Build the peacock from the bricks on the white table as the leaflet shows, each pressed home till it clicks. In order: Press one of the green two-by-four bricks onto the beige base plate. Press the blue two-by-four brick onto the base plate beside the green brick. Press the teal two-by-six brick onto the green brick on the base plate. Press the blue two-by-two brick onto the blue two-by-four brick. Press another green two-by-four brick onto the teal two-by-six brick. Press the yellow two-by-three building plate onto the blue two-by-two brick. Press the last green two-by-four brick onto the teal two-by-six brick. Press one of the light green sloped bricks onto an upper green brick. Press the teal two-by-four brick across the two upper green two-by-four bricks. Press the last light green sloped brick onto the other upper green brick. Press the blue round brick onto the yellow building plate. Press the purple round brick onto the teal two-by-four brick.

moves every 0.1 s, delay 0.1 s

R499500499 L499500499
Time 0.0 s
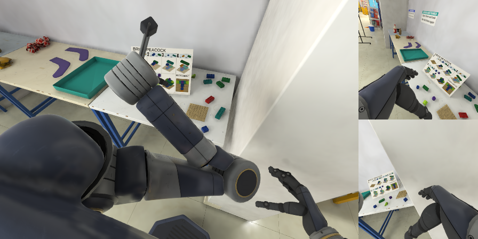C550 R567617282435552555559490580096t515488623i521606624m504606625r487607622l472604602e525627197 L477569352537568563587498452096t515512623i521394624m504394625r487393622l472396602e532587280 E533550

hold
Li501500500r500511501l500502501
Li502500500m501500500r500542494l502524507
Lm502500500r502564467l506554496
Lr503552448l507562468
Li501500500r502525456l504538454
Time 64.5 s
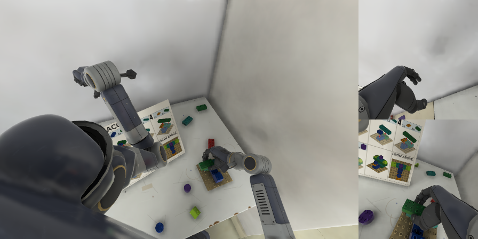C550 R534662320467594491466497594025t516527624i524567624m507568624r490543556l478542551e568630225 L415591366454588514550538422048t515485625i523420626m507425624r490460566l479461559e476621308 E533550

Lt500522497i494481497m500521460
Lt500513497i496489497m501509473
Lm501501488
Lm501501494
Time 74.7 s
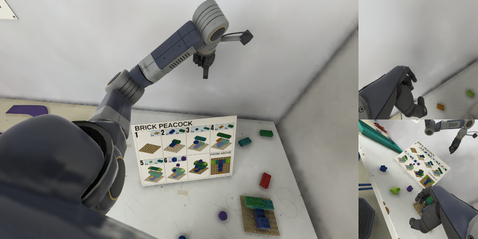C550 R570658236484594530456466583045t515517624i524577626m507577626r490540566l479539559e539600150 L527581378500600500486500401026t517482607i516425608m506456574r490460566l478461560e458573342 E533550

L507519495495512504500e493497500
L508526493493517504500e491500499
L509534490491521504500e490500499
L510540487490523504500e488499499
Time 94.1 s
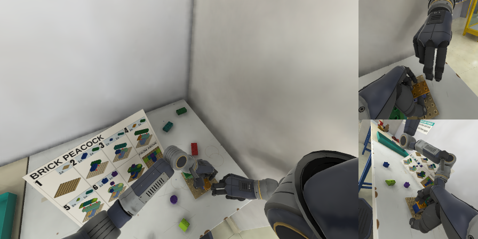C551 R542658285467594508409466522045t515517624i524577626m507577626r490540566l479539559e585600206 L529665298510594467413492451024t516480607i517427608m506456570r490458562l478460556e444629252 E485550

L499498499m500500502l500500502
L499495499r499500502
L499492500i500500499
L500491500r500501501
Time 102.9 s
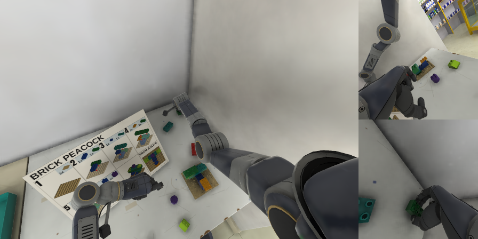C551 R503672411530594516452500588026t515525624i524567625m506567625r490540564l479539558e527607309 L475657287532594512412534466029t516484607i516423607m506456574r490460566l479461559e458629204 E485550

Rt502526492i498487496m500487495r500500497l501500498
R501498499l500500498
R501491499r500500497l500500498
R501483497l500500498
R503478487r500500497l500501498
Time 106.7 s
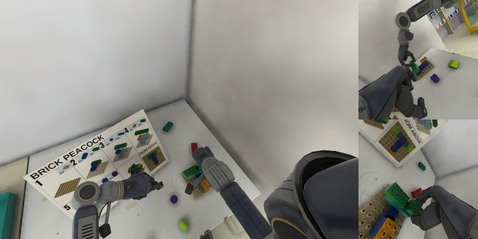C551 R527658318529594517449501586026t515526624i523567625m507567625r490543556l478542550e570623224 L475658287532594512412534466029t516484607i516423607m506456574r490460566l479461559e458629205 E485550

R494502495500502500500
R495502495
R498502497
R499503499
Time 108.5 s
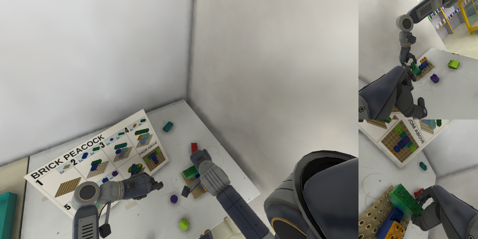C551 R525662317529594517451499587025t514525624i524566625m506566624r490543556l478542550e570622224 L475658288532594513412534467029t516484607i516423607m506456574r490460566l479461559e458629206 E485550

hold
hold
R501506499t502516496i499493498m500493498
R501503499t500501500i500500501m500499500
R501501499t500498500i500501500m500501500
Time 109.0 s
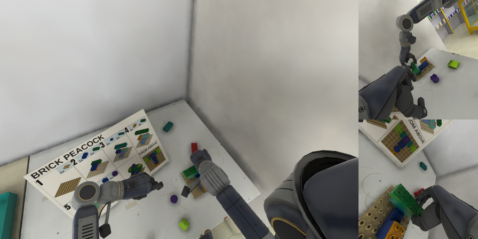C551 R525662317529594517451500587026t514525624i524566625m506566625r490543556l478542550e570622224 L475658288532594512412534466029t516484607i516423607m506456574r490460566l479461559e458629205 E485550

R501498499t500497500i500503500m500502500
R501491499t500497500i500503500m500503500
R499482500501500500500t500501500i500500499m500500499
R492474505505500502500t500493500i500508500m500509500r500498502l500499502
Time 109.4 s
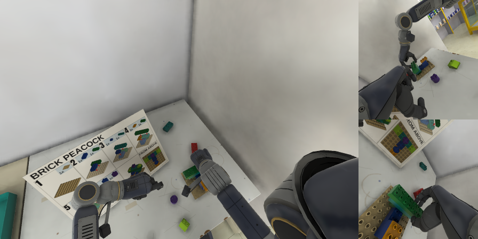C551 R526659316529594516451500587033t514522624i524570625m506569625r490543556l478542550e570622224 L475658287532594512412534466029t516484607i516423607m506456574r490460566l479461559e458629205 E485550

R485471511509500504500t501485500i500517500m500517500r500499503l500499503
R479476515511500504500t501483500i500519501m500519501r500498507l501498506
R478482516511500504500r500500505l500499503
R482488512508500503500r500499503
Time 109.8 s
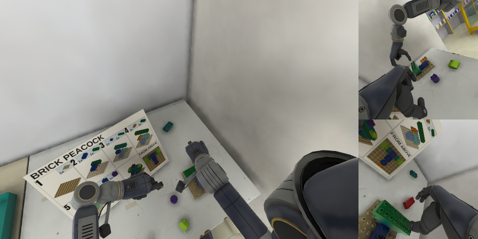C551 R518648322525593529451486586064t515508624i524587626m506586625r490541561l478540555e568625228 L475658288532594512412534466029t516484607i516423607m506456574r490460566l479461559e458629205 E485550

R488492508505500501500r500500502l500500502
R495496504r500500502
R499499500501500501500r500500502
Rr500500502l500500502
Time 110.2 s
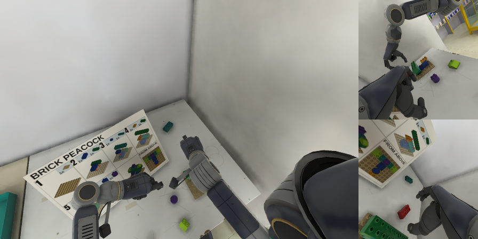C551 R514645325523591534452480585069t515504624i524589626m506589625r490541564l478540557e566627232 L475658287532594512412534466029t516484607i516423607m506456574r490460566l479461559e458629205 E485550

Rr500499501
Rr500499501
Rl501499501
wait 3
Ri499501500
Rt500496501i497505500m499489498
Rt500490501i494511500m498466482
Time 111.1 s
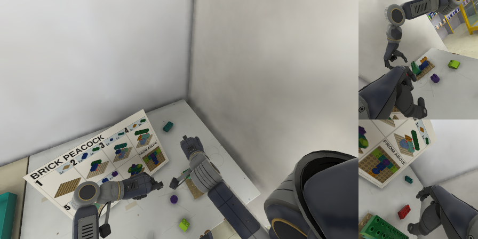C551 R514645325522591535452479585070t515504624i524589626m506589625r490540566l479539559e567627231 L475658287532594512412534466029t516484607i516423607m506456574r490460566l479461559e458629205 E485550

Rt500486499i494511499m499459463
Rt500488498i494511498m501468458
Rm501487470
Rm501496487
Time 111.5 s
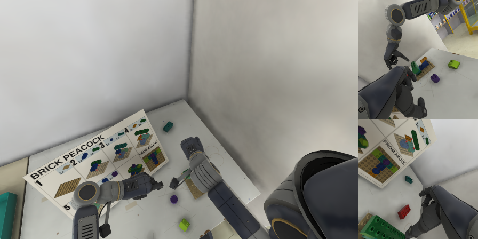C551 R514645325522591535452479585069t515490623i516603624m506545585r490540566l479539559e567627231 L475658287532594512412534466029t516484607i516423607m506456574r490460566l479461559e458629205 E485550

Rm500499494
Rm500500496
hold
hold
hold
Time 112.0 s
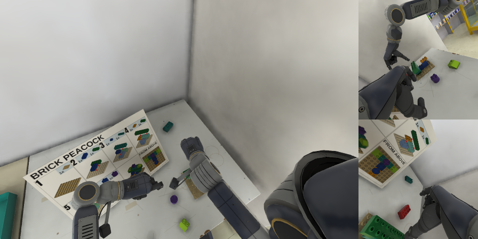C551 R514645325522591535452479585072t515488623i515606624m506543575r490540566l479539559e567627231 L475658287532594512412534466029t516484607i516423607m506456574r490460566l479461559e458629205 E485550

R495501505500500502500t501504501i500490502
R488503512499499505500t501512502i500482502
R480504520498499509500t500512501
R473505527498499513500t500513500i500488500
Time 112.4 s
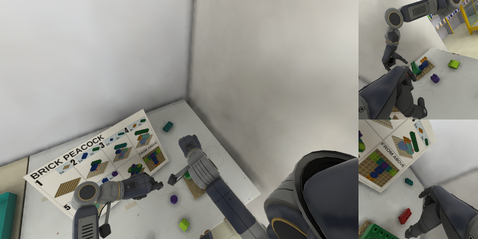C551 R510646329517593534452478585057t515495625i515592626m506543575r490540566l479539559e564628234 L475658288532594512412534466029t516484607i516423607m506456574r490460566l479461559e458629205 E485550

R469505532496498517500t500510500i500489500
R468504533494497519500t500512500i500489500
R468504534493496519500t500513500i500496500
R469505534491496519500t500511500i500496500
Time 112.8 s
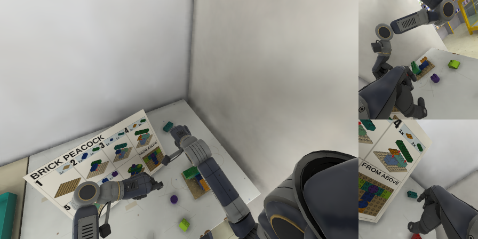C551 R495649343493596527456473585037t515509625i515579626m506543575r490540566l479539559e555632245 L475658287532594512412534466029t516484607i516423607m506456574r490460566l479461559e458629205 E485550

R469505534489496519500t500505500i500491499m500500499
R469505533488495518500t500499500i500497500
R469506533486496517500t500504499i500495499
R470507532485496515500t500502500i500503500m500500501
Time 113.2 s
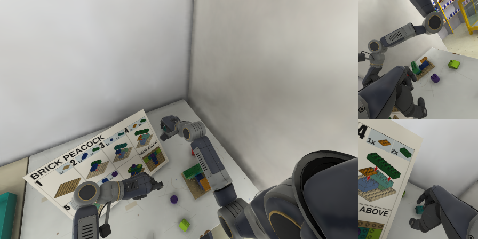C551 R480651357465593508457476587027t515516625i515574625m506543574r490540566l479539559e545633262 L475658287532594512412534466029t516484607i516423607m506456574r490460566l479461559e458629205 E485550

R472507530485496513500
R474508528486497511500
R477509524487498509500
R479510521488499507500
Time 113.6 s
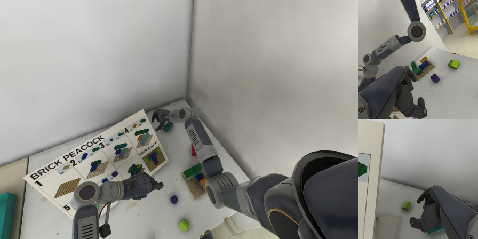C551 R467655370449585485456489589026t515518625i515576625m506543575r490540566l479539559e536628282 L475658287532594512412534466029t516484607i516423607m506456574r490460566l479461559e458629204 E485550

R483512517490500506500
R487513513492500505500
R492514507494500503500
R497513503496500502500
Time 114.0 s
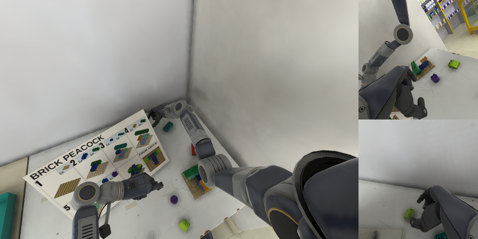C551 R460660377442577472455498589026t515518625i515576625m506543575r490540566l479539559e531620294 L475658287532594512412534466029t516484607i516423607m506456574r490460566l479461559e458629204 E485550

R500511501
R500507500
hold
hold
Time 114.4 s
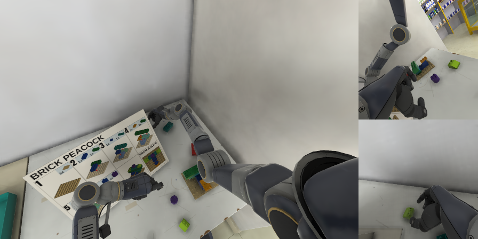C551 R459664377441575470455500589026t515518625i515576625m506543575r490540566l479539559e529618297 L475658287532594512412534466029t516484607i516423607m506456574r490460566l479461559e458629204 E485550

hold
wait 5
R496505496
R492511493500501500500t500501500
R489514492i500499500
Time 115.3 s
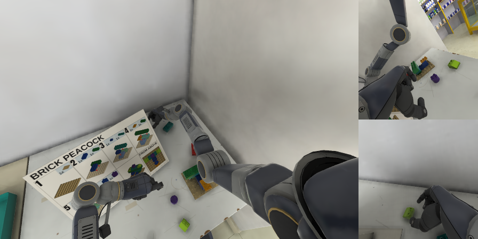C551 R459665377441575471455500589026t515518625i515576625m506543575r490540566l479539559e529618297 L475658287532594512412534466029t516484607i516423607m506456574r490460566l479461559e458629204 E485550

R489514493500501500500t500504500i500496500
R491512494t500505500
R494508495t500505500i500496500
R497504497t500505500i500496500
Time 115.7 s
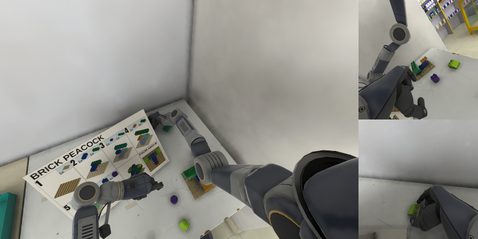C551 R454672374441575471457500590021t515522625i516573625m506543575r490540566l479539559e527618296 L475658287532594512412534466029t516484607i516423607m506456574r490460566l479461559e458629204 E485550

Rt500504500i500496500
R500500499t499505500i499496500
Rt500501500i499500500
Rt501510497i501490498m500500498r500500499l500500499
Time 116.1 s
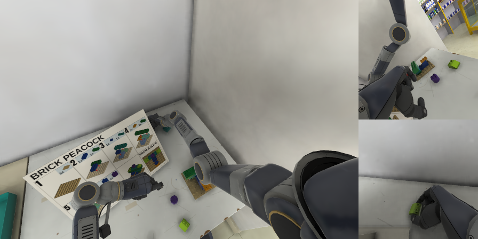C551 R453673374441575471457500590016t515526625i515570626m506543575r490540566l479539559e527618296 L475658287532594512412534466029t516484607i516423607m506456574r490460566l479461559e458629204 E485550

Rt502520493i503480494m500500497r500500497l500500497
Rt502526491i504474491m500500497l501500497
Rm500500497r500500497
Ri503474491m500500497r500500497l501501498
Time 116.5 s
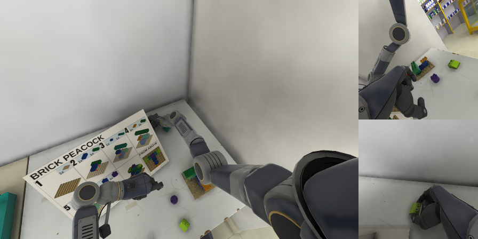C551 R453673373441575471457500590013t515528624i516569625m506543572r490540563l479539557e527618296 L475658287532594512412534466029t516484607i516423607m506456574r490460566l479461559e458629204 E485550

Rt503525491m500500497l500500498
Rm500500497r500500497l500500498
R501497500m500500497r500500497l500500498
R503495500
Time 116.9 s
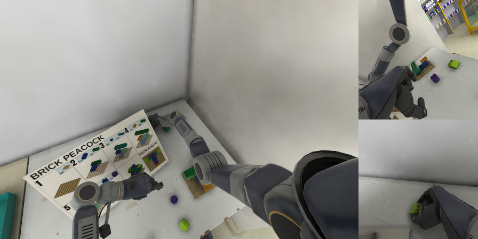C551 R453673374441575471457500590013t515528624i515568625m506543568r490540560l479539554e527618296 L475658287532594512412534466029t516484607i516423607m506456574r490460566l479461559e458629204 E485550

R506491501t502525491m500500497r500501498l500501498
R510487502
R522479504
R534472504m500501498r499501498l500501499
